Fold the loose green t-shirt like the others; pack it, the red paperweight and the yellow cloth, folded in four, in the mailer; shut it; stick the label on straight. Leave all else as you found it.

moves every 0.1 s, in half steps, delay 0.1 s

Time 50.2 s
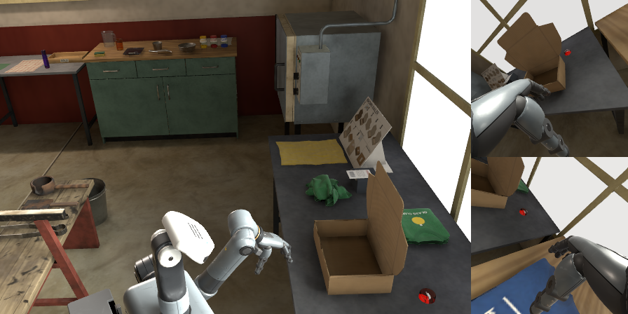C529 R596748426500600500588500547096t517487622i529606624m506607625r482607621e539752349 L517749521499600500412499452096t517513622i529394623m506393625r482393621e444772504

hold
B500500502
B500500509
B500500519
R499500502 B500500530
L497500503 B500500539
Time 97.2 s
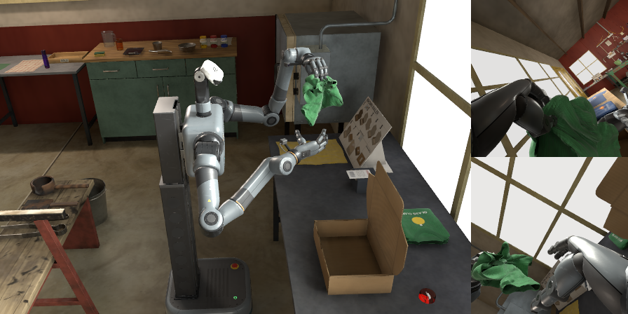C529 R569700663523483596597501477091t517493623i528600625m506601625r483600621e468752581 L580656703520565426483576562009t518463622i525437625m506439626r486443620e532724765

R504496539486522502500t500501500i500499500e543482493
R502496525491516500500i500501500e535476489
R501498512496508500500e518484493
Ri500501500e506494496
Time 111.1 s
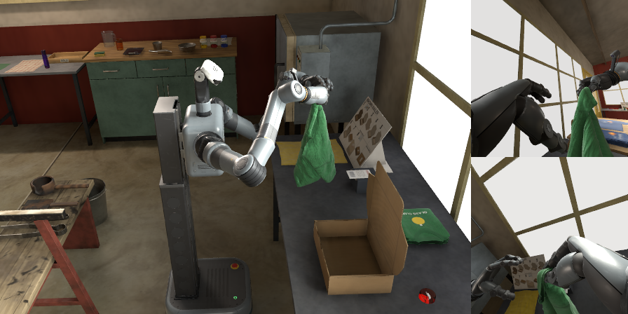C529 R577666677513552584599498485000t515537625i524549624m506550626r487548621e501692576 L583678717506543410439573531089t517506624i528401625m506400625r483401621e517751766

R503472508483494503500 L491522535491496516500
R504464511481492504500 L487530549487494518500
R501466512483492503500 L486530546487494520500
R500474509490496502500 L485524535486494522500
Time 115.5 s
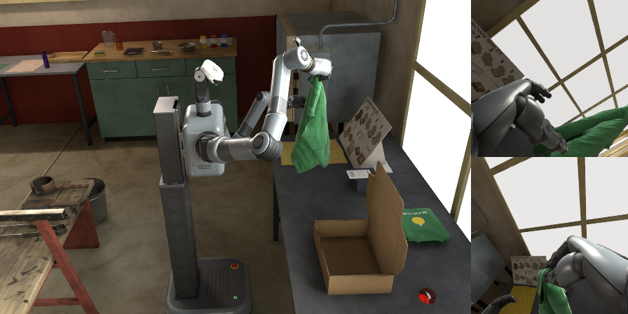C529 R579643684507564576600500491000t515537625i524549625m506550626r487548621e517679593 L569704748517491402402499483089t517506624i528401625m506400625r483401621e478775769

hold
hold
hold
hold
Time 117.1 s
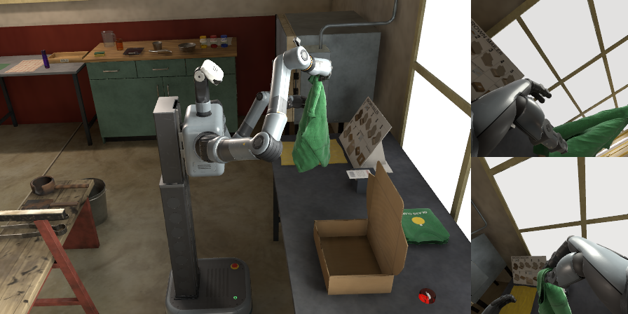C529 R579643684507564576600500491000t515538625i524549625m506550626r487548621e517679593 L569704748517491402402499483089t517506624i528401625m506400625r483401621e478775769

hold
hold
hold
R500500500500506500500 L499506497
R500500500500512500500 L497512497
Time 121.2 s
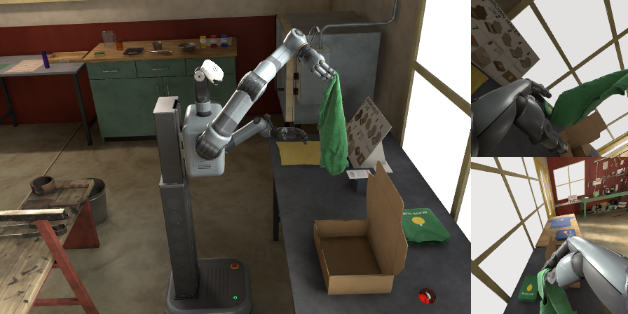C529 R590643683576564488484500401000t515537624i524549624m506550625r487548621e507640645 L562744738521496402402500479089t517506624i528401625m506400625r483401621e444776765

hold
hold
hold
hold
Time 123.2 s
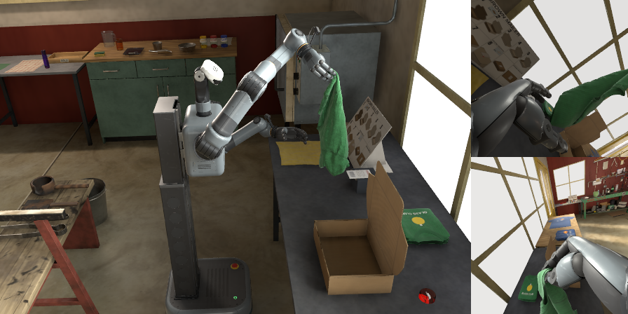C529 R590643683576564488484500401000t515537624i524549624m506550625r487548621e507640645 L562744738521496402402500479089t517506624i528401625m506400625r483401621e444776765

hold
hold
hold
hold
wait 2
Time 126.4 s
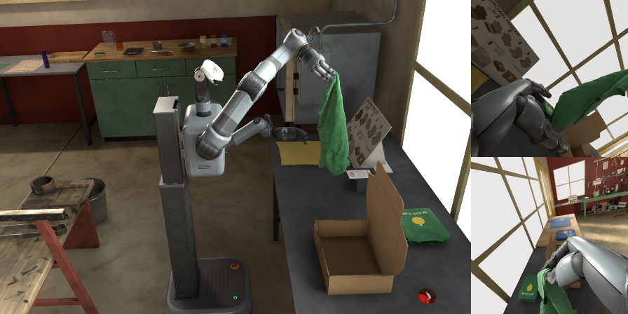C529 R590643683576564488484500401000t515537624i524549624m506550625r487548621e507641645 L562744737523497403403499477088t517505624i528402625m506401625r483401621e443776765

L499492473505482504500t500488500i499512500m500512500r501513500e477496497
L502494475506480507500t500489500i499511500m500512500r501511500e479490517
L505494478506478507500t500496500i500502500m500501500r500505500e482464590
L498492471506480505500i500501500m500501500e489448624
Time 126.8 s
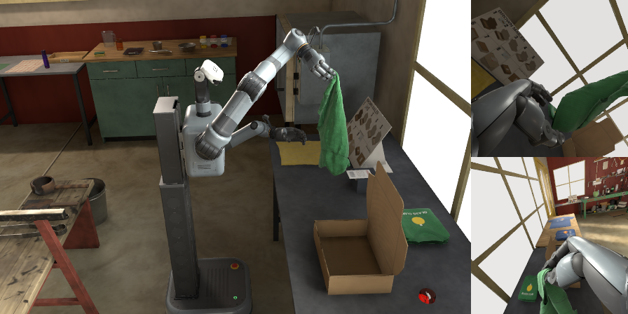C529 R590643683576564488484500401000t515537624i524549624m506550625r487548621e507641645 L563743732535502406406497465064t517494624i527414625m506412625r484413621e440775766

L492490464505482502500t500498500i500502500m500501500r500501500e501464577
L493488462505480502500t500484499i499510500m500507499e506500505
L499486458506476505500t500498500i500501500m500503500e511524457
L501484452508470506500e515538417
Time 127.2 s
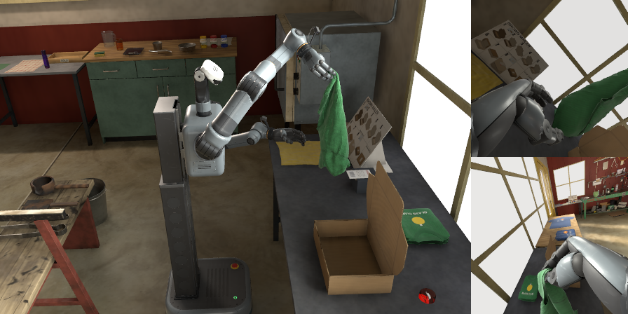C529 R590643684576564488484500401000t515537624i524549624m506550625r487548621e507641645 L563741725548508413413496452053t517486624i527419625m506415624r484414621e439769782

R499500497 L502484451508468506500e514542386
L500484450509466509500e517536378
L500484450509466509500e529524399
L501484448511466509500e540516424
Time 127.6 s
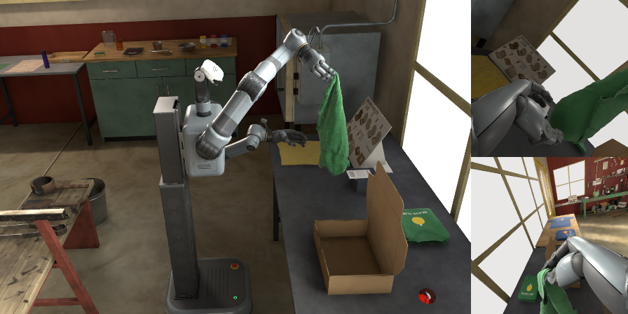C529 R590643683576564488484500401000t515537624i524549624m506550625r487548621e507641645 L564738714567517427427495432060t517491624i527415625m506415625r484414621e442777760

L502486446512466508500e555510439
L502484446510468507500e565506448
L501486448509468509500e573502449
L502486446511466509500e579496445
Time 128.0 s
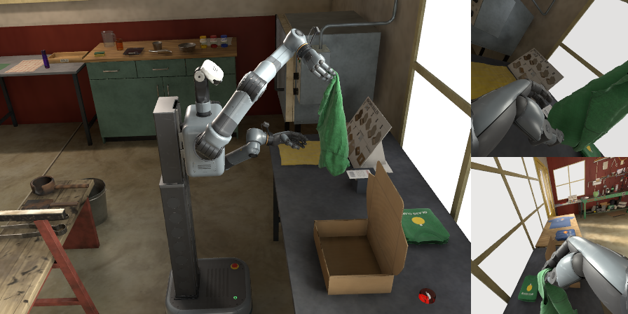C529 R590643683576564488484500401000t515537624i524549624m506550625r487548621e507641645 L564736704581527448446497416060t517491624i527415625m506415625r484414621e453780745

L501488454510472507500e566492450
L501492474505484504500e536494468
L500496491
L501498498500500500500
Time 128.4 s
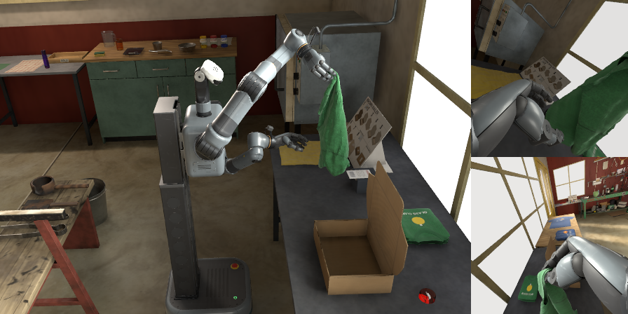C529 R590643683576564488484501401000t515537624i524549624m506550625r487548621e507641645 L565734696587533464462499408060t517491624i527415625m506415625r484414621e466778736

hold
hold
hold
hold
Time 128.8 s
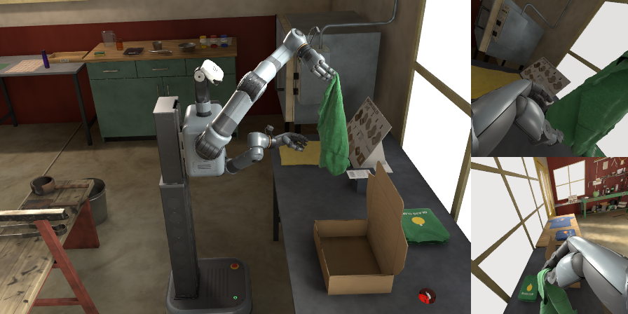C529 R590643683576564488484500401000t515537624i524549624m506550625r487548621e507641645 L565734696587533464462499408060t517491624i527415625m506415625r484414621e466778735

hold
hold
hold
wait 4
L504506491500498500500t500497500i500503500m500503500r500503500e517500510
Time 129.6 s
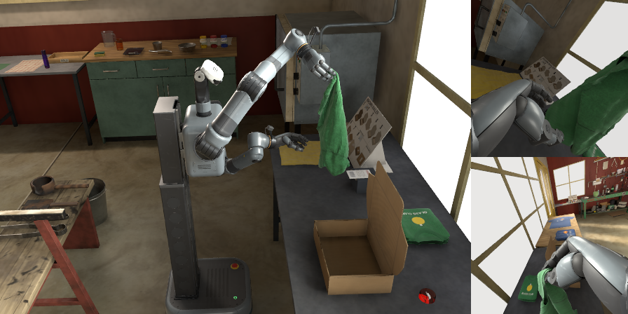C529 R590643683576564488484500401000t515537624i524549624m506550625r487548621e507641645 L565734696587533464462499408060t517491624i527415625m506415625r484414621e466778735

L511514481501496498500t500493500i500504500e536498518
L521522468500494496500t500499500i500502500m500502500r500502500e553496519
L527528459498492495500t500494500i500504500m500503500r500501500e563492517
L528530456497492497500t500501500i500501500m500501500e569486513
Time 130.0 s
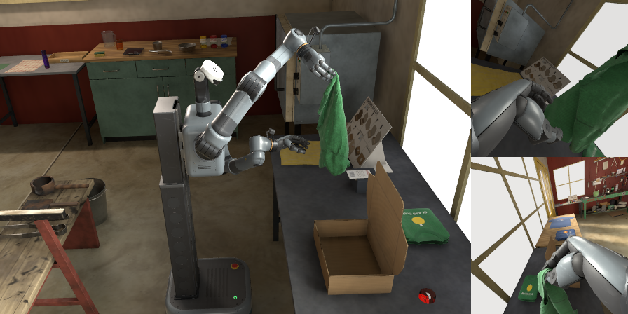C529 R590643683576564488484500401000t515537624i524549624m506550625r487548621e507641645 L568736692589531466464500407053t517487624i527418625m506417625r484417621e473778738

L528530458499492497500e568480509
L528532458500492496500i500499500m500499500e566478503
L528530458500492496500i500499500e561476496
L524524467499494497500e542480490
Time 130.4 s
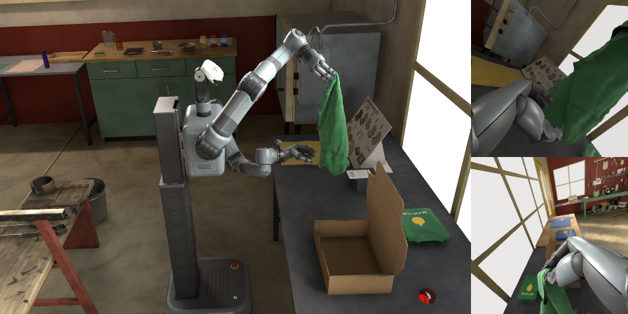C529 R590643683576564488484500401000t515537624i524549624m506550625r487548621e507641645 L575744682592527473471500404053t517488624i527419625m506418625r484417621e491773740

L517516477499496497500e528484491
L508508488e515492496
L500502496e507496499
L498500499
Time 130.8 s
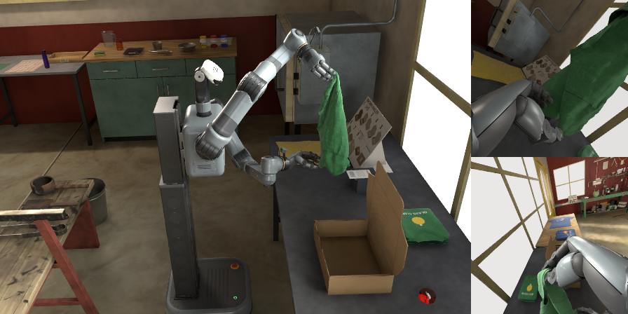C529 R590643683576564488484500401000t515537624i524549624m506550625r487548621e507641645 L578747678593526475474500403053t517488624i527418625m506418625r484417621e495771738

hold
Li500501500m500501500
L503502497t500499500r500504500
L509508495t500490499i500506500m500503500e511494500
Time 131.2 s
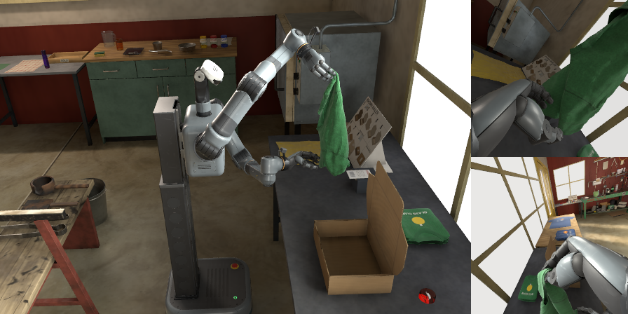C529 R590643683576564488484500401000t515537624i524549624m506550625r487548621e507641645 L578747678593526475474500403053t517488624i527419625m506418625r484418621e495771739

L515514491t500498500i500503500r500502500e516492498
L521522487499500502500t500491499i500505499m500504499r500501500e519490497
L524524485t500502500i500499500m500501500e519488496
L526522485
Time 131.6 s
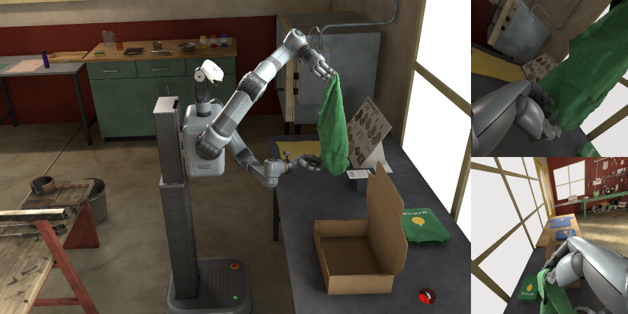C529 R590643683576564488484500401000t515537624i524549624m506550625r487548621e507641645 L582750676593526475474500403042t517481623i526424624m506422624r485421621e498769738

L528520486e517488492
L530518487e528482497
L532516488t500501500e530480496
L534512489e527480494
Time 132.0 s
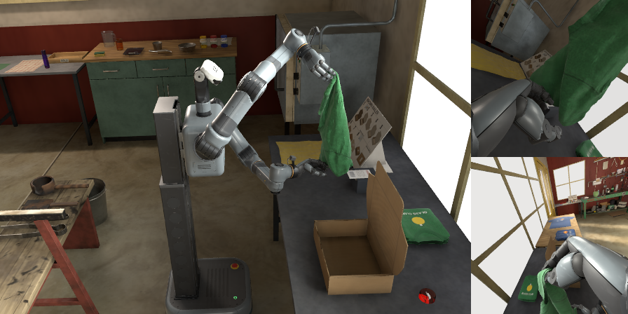C529 R590643683576564488484500401000t515537624i524549624m506550625r487548621e507641645 L589755673593526475474500403046t517484623i526422625m506421625r485421621e504765737

L532504492e525480494
L529492493
L521484496
L511480500
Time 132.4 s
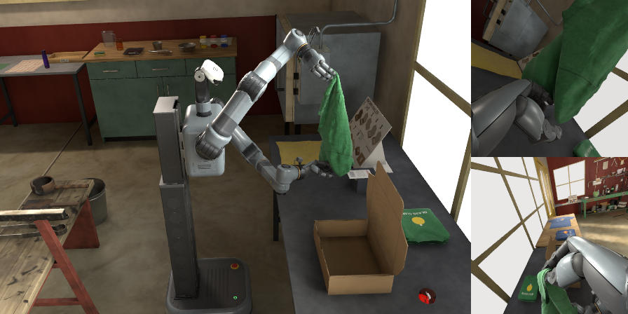C529 R590643683576564488484500401000t515537624i524549624m506550625r487548621e507641645 L595755671593526475474500403047t517484623i526422625m506421625r485421621e507762736

L502484501
hold
hold
L500500500
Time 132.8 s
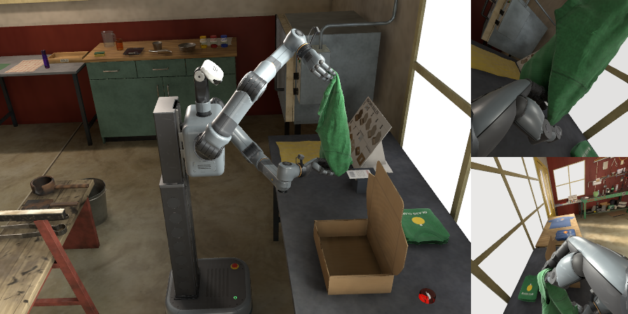C529 R590643683576564488484500401000t515537624i524549624m506550625r487548621e507641645 L595752671593527475474500403047t517485623i526422625m506421625r485421621e508761735

hold
hold
hold
hold
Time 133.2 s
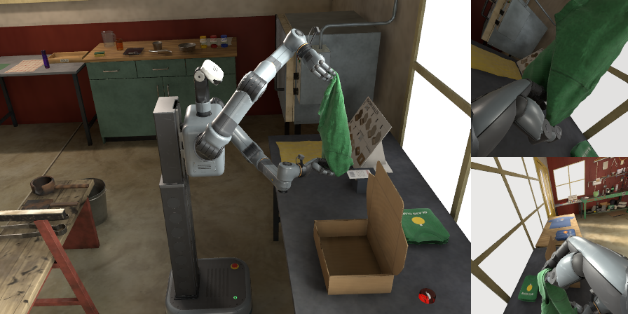C529 R590643683576564488484500401000t515537624i524549624m506550625r487548621e507641645 L596752671593527475474500403047t517484623i526422625m506421625r485421621e508761735

hold
hold
hold
hold
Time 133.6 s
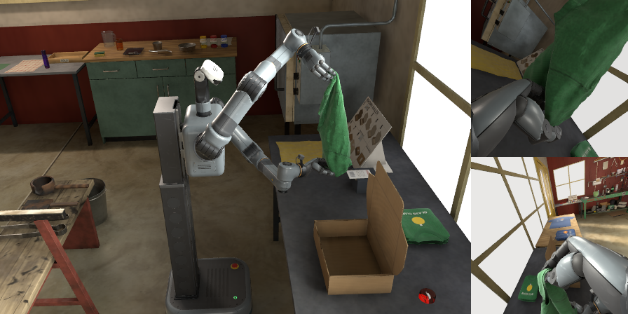C529 R590643683576564488484500401000t515537624i524549624m506550625r487548621e507641645 L596752671593527475474500403047t517485623i526422625m506421625r485421621e508761735

hold
hold
hold
hold
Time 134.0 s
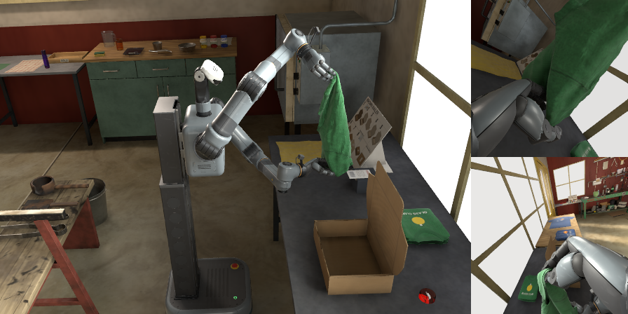C529 R590643683576564488484500401000t515537624i524549624m506550625r487548621e507641645 L596752671593527475474500403047t517484623i526422625m506421625r485421621e508761735

hold
hold
hold
hold
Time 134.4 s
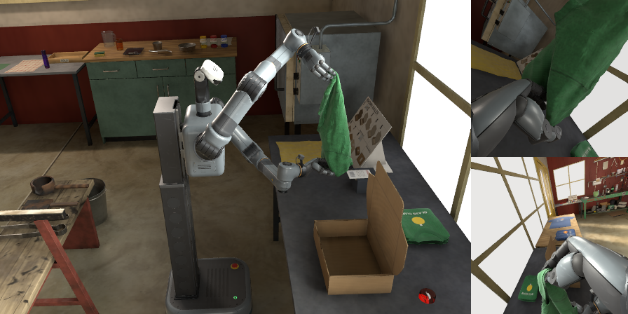C529 R590643683576564488484500401000t515537624i524549624m506550625r487548621e507641645 L596752671593527475474500403047t517485623i526422625m506421625r485421621e508761735

hold
hold
hold
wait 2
L499492502
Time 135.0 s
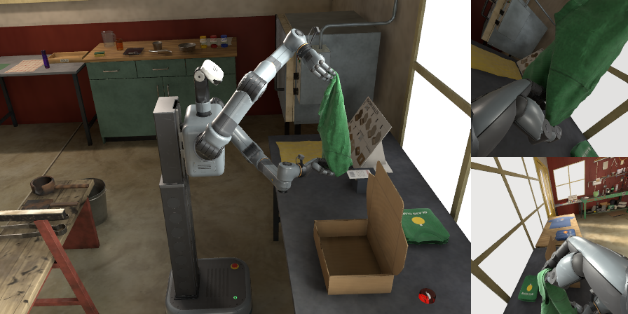C529 R590643683576564488484500401000t515537624i524549624m506550625r487548621e507641645 L596752671593527475474500403047t517485623i526422625m506421625r485421621e508761735

L498484504
L498480505501500498500
L498482505
L498488504
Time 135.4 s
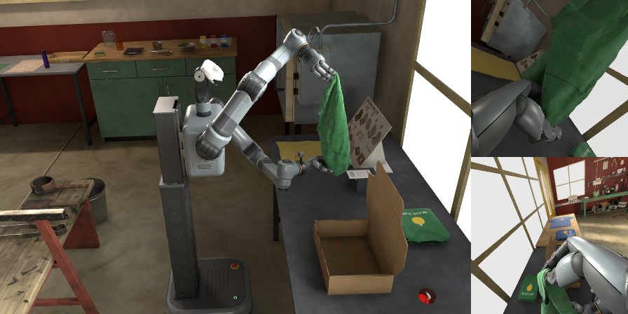C529 R590643683576564488484500401000t515537624i524549624m506550625r487548621e507641645 L595749672593526475474500403047t517485623i526422625m506421625r485421621e509761735

hold
hold
hold
Lt500496500i500504500m500504500r500504500
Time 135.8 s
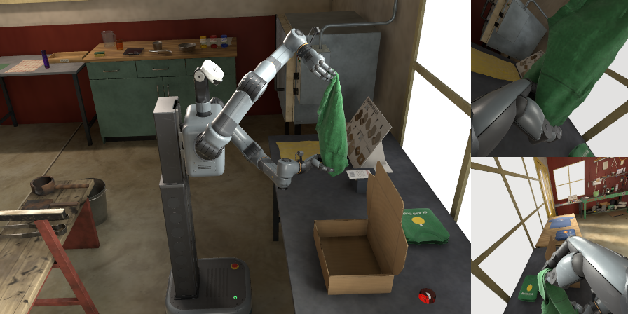C529 R590643683576564488484500401000t515537624i524549624m506550625r487548621e507641645 L595748672593526475474500403047t517485623i526422625m506421625r485421621e509761736

Lt500495500i500505500m500505500r500505500
Li500505500m500505500r500505500
Lt500496500i500505500m500505500r500505500
Lt500496500i500505500m500505500r500505500
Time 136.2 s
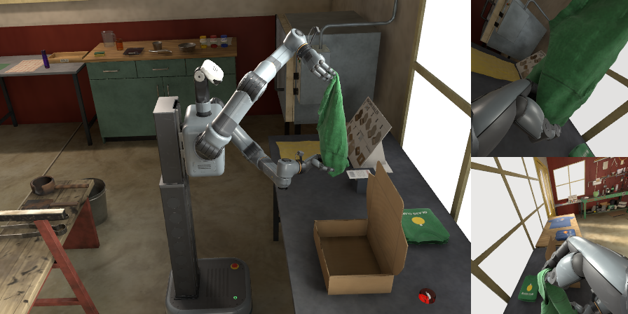C529 R590643683576564488484500401000t515537624i524549624m506550625r487548621e507641645 L595748672593526475474500403037t517480623i526427625m506427625r485426621e509761736

Li500505500m500505500r500505500
Lt500496500i500505500m500506500r500505500
Lt500496500i499505500m500506500r500505500
Lt500496500i499505500m500506500r500505500
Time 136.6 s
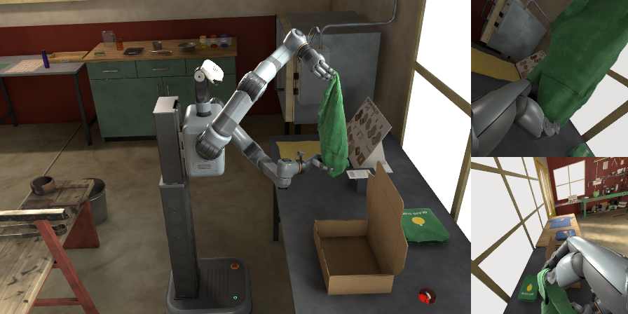C529 R590643683576564488484500401000t515537624i524549624m506550625r487548621e507641645 L595748672593526475474500403025t517475624i525434625m506435625r486433621e509761736

Lt500496500i499505500m500506500r500505500
Lt500496500i499506500m500506500r500505500
Lt500496500i499506500m500506500r500505500
Lt500495500i499506500m500506500r500505500
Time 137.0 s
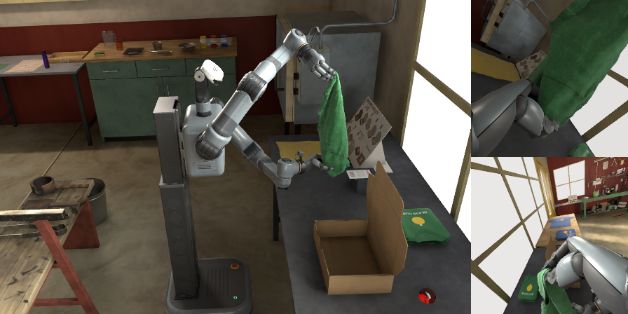C529 R590643683576564488484500401000t515537624i524549624m506550625r487548621e507641645 L595748672593526475474500403014t517471624i525440625m506441625r486439621e509761736

Lt500495500i499506500m500506500r500505500
Lt500495500i499506500m500506500r500505500
Lt500495500i499507499m500506499r500505500
Lt500495500i499507499m500505500r500505500
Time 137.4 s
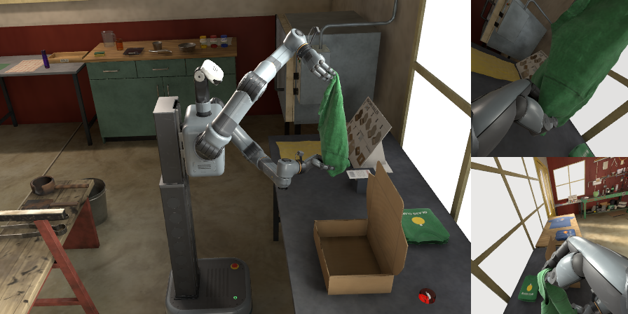C529 R590643683576564488484500401000t515537624i524549624m506550625r487548621e507641645 L595748672593526475474500403002t517466624i524447625m506448625r487445621e509761736

Lt500494500r500505500
Lt500495499i500503499m500503499r500505500
Lt502480494i499511496m500508496
Lt504468487i499518492m500511494
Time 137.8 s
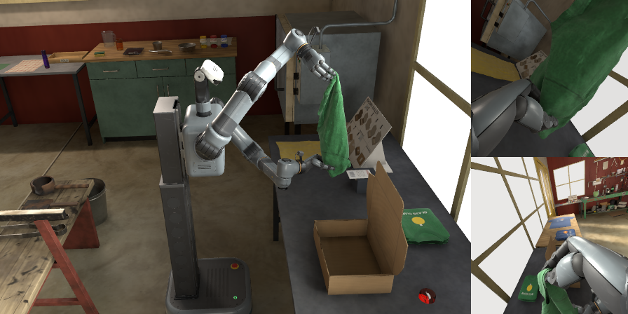C529 R590643683576564488484500401000t515537624i524549624m506550625r487548621e507641645 L595748672593526475474500403000t517466625i524449625m506450626r487451621e509761736

Lt505462481i498522489m500513492
hold
Lt505463482
hold
hold
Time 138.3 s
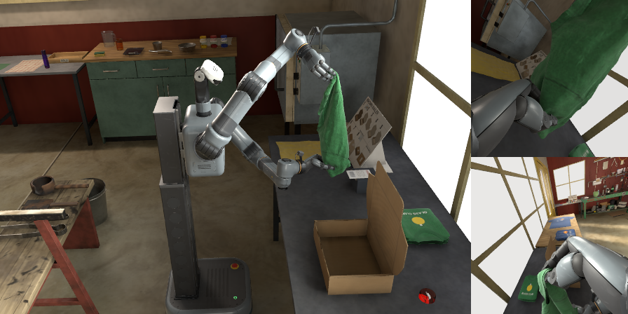C529 R590643683576564488484500401000t515537624i524549624m506550625r487548621e507641645 L595748672593526475474500403000t517464624i524449625m506450626r487452621e509761736

Lm500513493
hold
hold
hold
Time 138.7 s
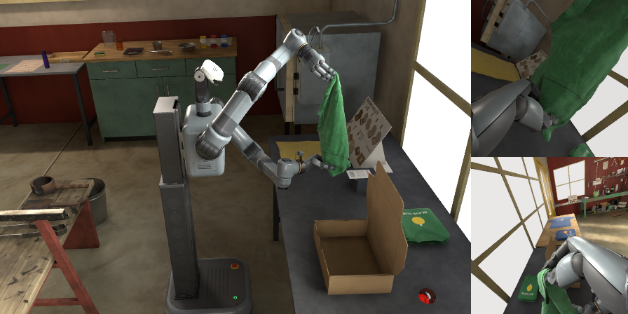C529 R590643683576564488484500401000t515537624i524549624m506550625r487548621e507641645 L595748672593526475474500403000t517464624i524449625m506452625r487452621e509761736

hold
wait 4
R503502499500498500500e495496498 L489494506502504501500
R506506496499492502500e488492492 L476486515507508503500
R508508492498486505500e485488485 L463478525513514506500
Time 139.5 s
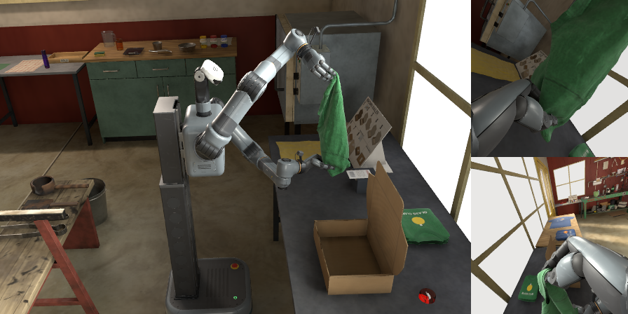C529 R591643683576564488484500401000t515537624i524549624m506550625r487548621e507640645 L594748673593526474473501404000t517464624i524449625m506452625r487452621e509761737

R509510489498484505500e483486479 L454472530515520505500
R512512488498482505500e482486477 L450470535517522505500
R512514488498482505500e488492473 L451470535517520505500
R509514484498484505500 L457468538516520507500
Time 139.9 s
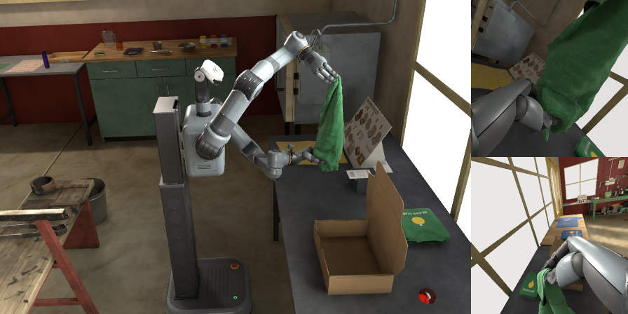C529 R593646681574567495496498400000t515537624i524549624m506550625r487548621e503638641 L585743679588533465460509409000t517464624i524449625m506452625r487452621e506764748

R505518483499484506500 L464464541516518507500e496496559
R504520482499484506500 L472462544517518505500e500492559
R500518480498482505500 L478460545517520505500e497490560
R498520479498482505500 L483460547516522507500e496486559
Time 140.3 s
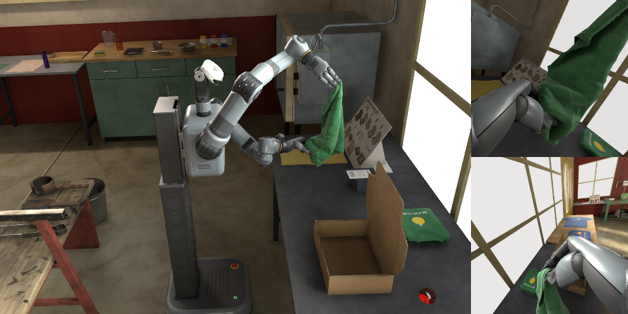C529 R595650678571571503508497400000t515537624i524549624m506550625r487548621e502637633 L577735687580542458447518417000t517464624i524449625m506452625r487452621e505764761

R496520481499484506500 L484456550518522508500
R494522480499484506500 L486458551517520505500
R495522478498484505500 L488458552517518505500
R495522476498486505500e498514455 L488456552517518505500
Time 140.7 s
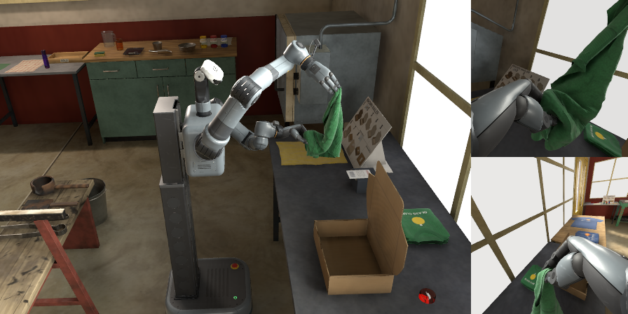C529 R594655673566574512522496403000t515537624i524549624m506550625r487548621e500639621 L573726699569553451432525431000t517463624i524449625m506452625r487452621e503760776

R495522476499486506500 L487456549515518507500
R496520481499486506500 L490460542513518506500e492492527
R494518484498488504500 L490462537514516504500e477542453
R494516484498488504500 L492462538514514504500e464584364
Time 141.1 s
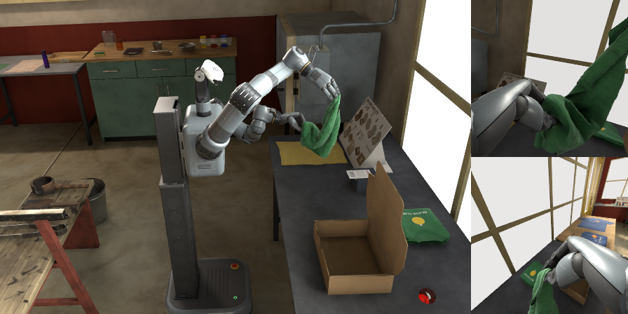C529 R593659669562577517532496405000t515538624i524549624m506550625r487548621e500641614 L570718707560561448423528443000t517463624i524449625m506452625r487452621e502757782

R492518479498488504500 L496462544514514504500e472572321
R490522478500486504500 L499462548515516505500e497526343
R487524479499486506500t507537482 L500462550515516505500e528490398
R485524485498486505500 L501462551515516505500e550468465
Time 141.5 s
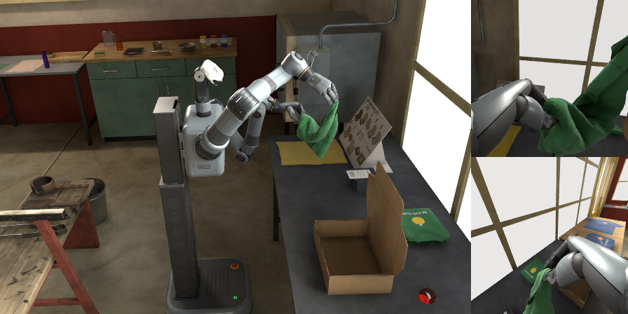C529 R591664666557579522540496409000t515538624i524549624m506550625r487548621e498643607 L568710717552568448415530456000t517463624i524449625m506452625r487452621e498770751

R482524487498486505500 L504462554515514507500e561458525
R480524487498484505500 L506458555513514506500e558452561
R476524485498484505500 L509458554512514503500e550450575
R474524484498486505500 L510460552512514503500e540450573
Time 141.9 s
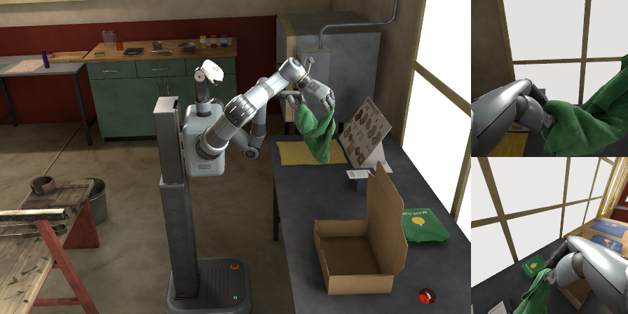C529 R588669662551582527550496414000t515538624i524549624m506550626r487548621e494647599 L569702728542575449410530470000t517463624i524449625m506452625r487452621e509762753

R474524484499486506500 L511460553513514506500e535448564
R475524487499486506500 L514460552513514506500e528446565
R473526486498486505500 L514460552512514503500e518446574
R474526484498486505500 L512460551512514503500e509444578
